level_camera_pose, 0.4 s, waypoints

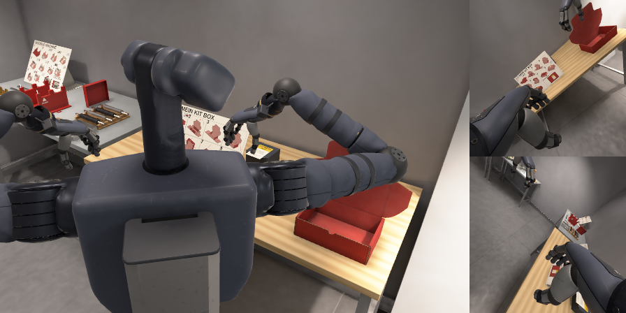R 30 516 968, -8 100 4, -87 -9 48, 66, tips 15 6 124, 21 87 126, 4 87 125, -13 87 122, -27 88 110. L -404 520 881, 6 100 8, -63 10 -77, 66, tips 15 -6 124, 21 -87 125, 4 -87 125, -12 -88 122, -28 -90 109. Base. Camera 1696, 1 50 87, 100 -2 0
R507629492492600504413491548066t500500500i500500500m500500500r500500500l500500500 L399630470506600508437510423066t500500500i500500500m500500500r500500500l500500500 B500500500

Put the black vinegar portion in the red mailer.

R508629492492600504413491548066t500501500l499503499 L400630470506600508437510423066t500499500 B500500542
